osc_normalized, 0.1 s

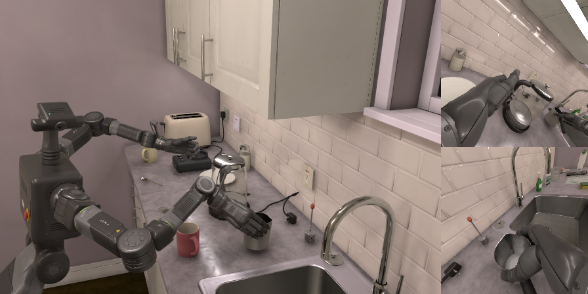R 571 -538 108, 73 1 -68, 1 -100 0, 80, tips 16 1 125, 21 96 126, 4 95 125, -13 93 121, -28 93 108. L 575 -61 202, -4 -96 -29, -99 7 -9, 0, tips 64 -95 80, 23 -80 105, 5 -84 111, -13 -78 105, -32 -68 91. Base. Camera -187 -1459 800, 52 79 -33, 83 -55 0

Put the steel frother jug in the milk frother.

[-0.028, 0.114, 0.055, 0.001, 0.006, 0.052, -0.36, 0.000, 0.000, 0.000, 0.000, 0.000, 0.000, 0.000, 0.000, 0.000, 0.000, 0.000, 0.000, 0.000, 0.000, 0.000, 0.000, 0.000, 0.000, 0.000, 0.000, 0.000, 1.00, 0.000, 0.000, 0.000, 0.000, 0.000, 0.000, 0.000, 0.000, 0.000, 0.000, 0.000, 0.000, 0.000, 0.000, 0.000, 0.000, 0.000, 0.000]
